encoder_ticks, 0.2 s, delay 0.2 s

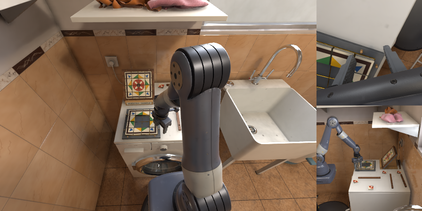R joints -13 34 107 1 39 71, 421 84 58, 0 1 -100, -85 -52 0, 56. Torso joints 538. Base. Camera 19 145 711, 66 -7 -75, -11 -99 0
1903,2438,3260,2054,2491,2852,56,538,0,0,2048

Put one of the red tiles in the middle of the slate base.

2105,2417,3301,2046,2474,2145,56,538,0,0,2048
